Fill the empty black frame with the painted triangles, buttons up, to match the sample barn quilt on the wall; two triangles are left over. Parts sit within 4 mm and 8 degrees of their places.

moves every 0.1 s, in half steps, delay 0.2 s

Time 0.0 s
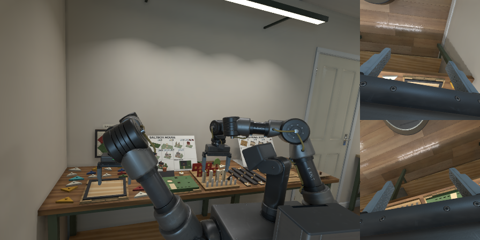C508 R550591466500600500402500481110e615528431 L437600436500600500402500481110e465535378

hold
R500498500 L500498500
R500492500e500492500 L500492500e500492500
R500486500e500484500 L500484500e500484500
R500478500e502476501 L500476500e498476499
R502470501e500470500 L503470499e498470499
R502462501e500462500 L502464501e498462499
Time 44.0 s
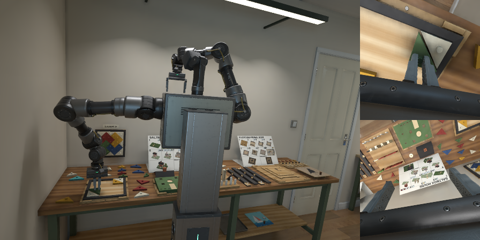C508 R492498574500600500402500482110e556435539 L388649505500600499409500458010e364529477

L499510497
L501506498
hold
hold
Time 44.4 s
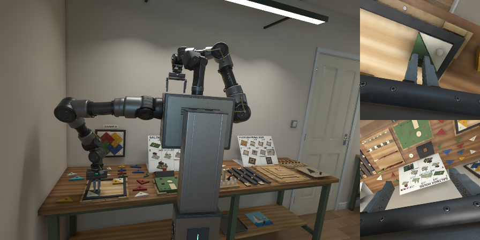C508 R492498574500600500402500482110e556435539 L387651505500600499409500458010e364530478

L500500500500500500510
L500500500500500500509
hold
hold
hold
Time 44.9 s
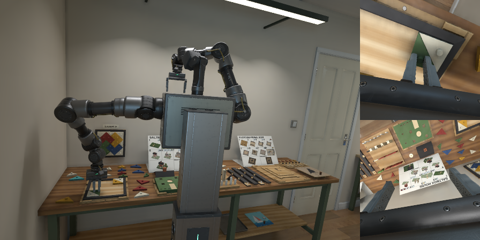C508 R492498574500600500402500482110e556435539 L387652505500600499409500458019e364530478

L500490500
L500474500
L499464510500498500500
L496468524500496500500
L492478550500490500500
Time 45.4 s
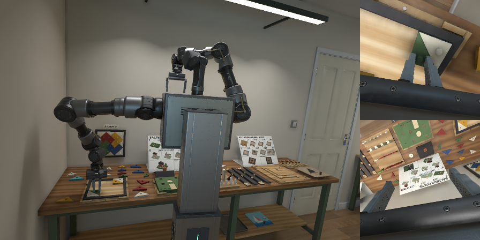C508 R492498574500600500402500482110e556435539 L387648505500600499409500458019e364527476

L486486580500486500500
L483490608500482500500
L478492623500478500500e498532575
L478492630500476500500e502530589
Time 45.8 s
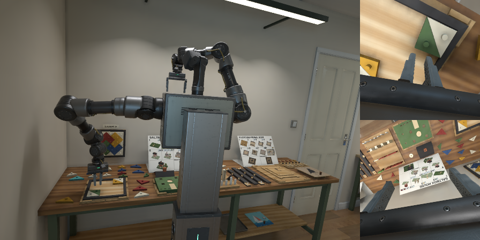C508 R492498574500600500402500482110e556435539 L385644519500600500413500450019e363530481

L474490633499476502500
L477494632499476502500
L477498632500476500500
L476502633500476500500
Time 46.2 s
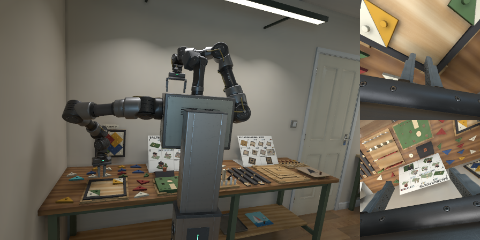C508 R492498574500600500402500482110e556435538 L380643542500600500421500438019e364536499

L477504632500476500500
L477506632499476502500e540526613
L477508632501476503500e548522620
L480508624501478503500
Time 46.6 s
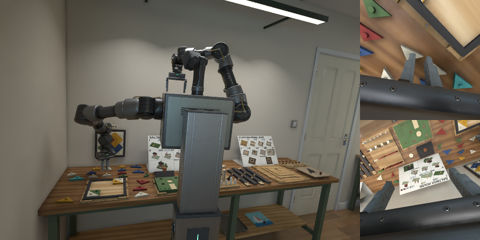C508 R492498574500600500402500482110e556435539 L376643567501600499433500426019e370542520

L481510607502480501500
L485512582500486500500
L489514553501492503500
L493524527501496503500
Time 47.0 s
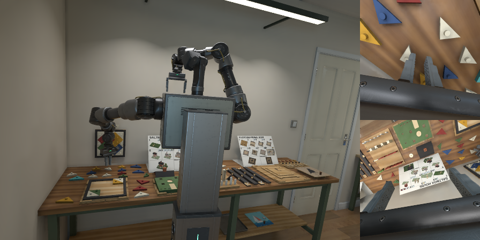C508 R492498574500600500402500482110e556435538 L372645590501600500444500417019e381546540

L495540509
L498544499
L501540498
L500524500
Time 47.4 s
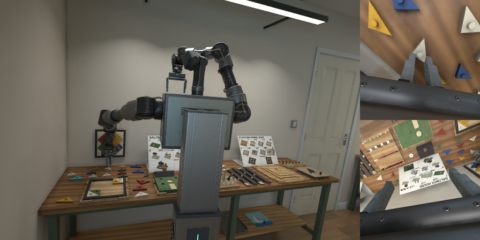C508 R492498574500600500402500482110e556435538 L371651596500600500447500415019e387551546

hold
hold
hold
hold
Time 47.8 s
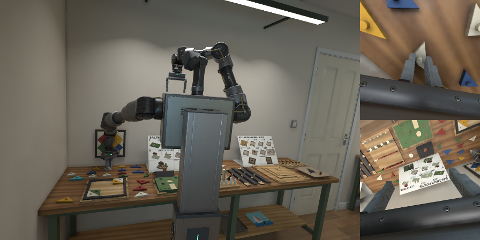C508 R492498574500600500402500482110e556435538 L371655595500600500447500415019e389553547

L500500500500500500481
hold
hold
hold
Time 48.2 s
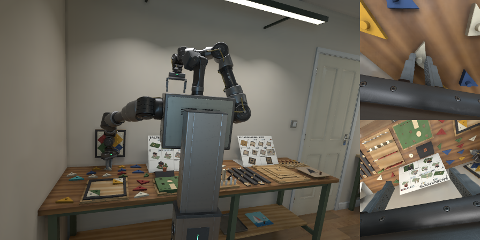C508 R492498574500600500402500482110e556435538 L371655595500600500447500415013e389553547

L502496501
L502482501
L501462498500502500500
L501442490500514500500
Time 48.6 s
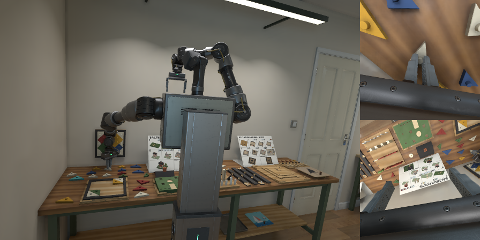C508 R492498574500600500402500482110e556435538 L371654596500600500447500415010e388552546

L508436477500530500500
L513448460500554500500e450450454
L519468443498574499500
L524484430498594499500
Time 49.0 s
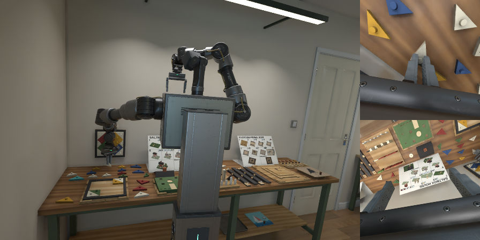C508 R492498574500600500402500482110e556435539 L373642590499600500427500432010e380544539

L525490424498604499500
L527494420501610498500
L529496421501610498500
L529498419498610499500e474474445
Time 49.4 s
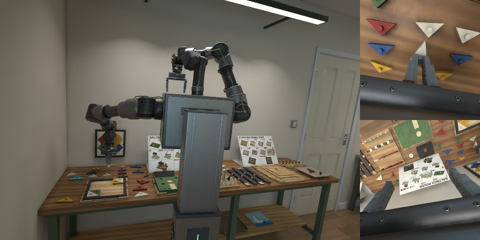C508 R492498574500600500402500482110e556435539 L377641578499600500401499486010e372538526

L529500421498608499500
L526502422498610499500
L527504420500610500500
L526506422500610500500
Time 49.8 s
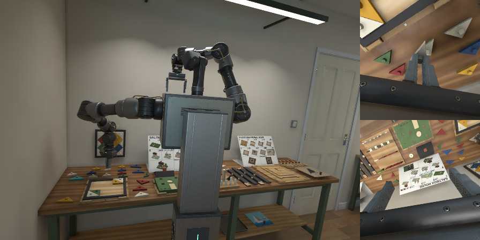C508 R492498574500600500402500482110e556435538 L382641562500600500418500557010e367534516

L526506422500606500500
L524506430500596500500
L520508441500580500500e494492468
L513512462498556499500
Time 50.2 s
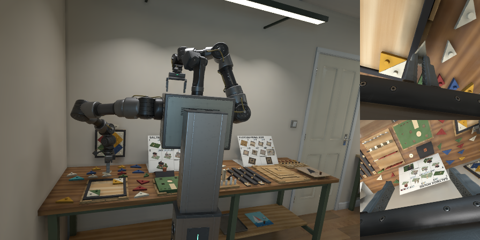C508 R492498574500600500402500482110e556435538 L387642547500600500476500597010e365533505

L509516480498534499500
L505522491500516500500
L501524496
L501516498
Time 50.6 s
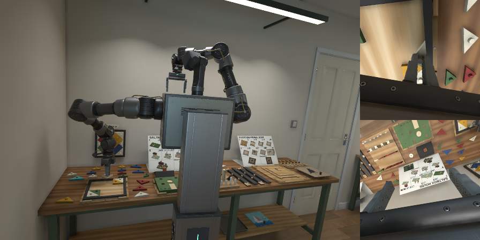C508 R492498574500600500402500482110e556435538 L389645542500600500503500600010e364533504

hold
hold
L500500500
hold
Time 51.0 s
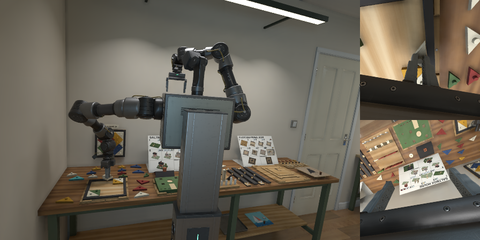C508 R492498574500600500402500482110e556435538 L389647541500600500504500600010e365534504

L500502500
L500506500
L500510500
L500512500
L502512501
